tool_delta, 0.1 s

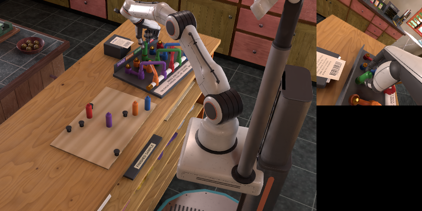R -21 1116 1794, -1 100 1, 66 0 75, 9, tips 13 45 176, 26 86 178, 9 64 89, -14 61 80, -31 60 72. Base. Camera 1234, 3 65 76, 100 -5 0

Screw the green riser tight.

R500500498500500501501t499499499i499502499m500500500r500500500l500500500 B500500500
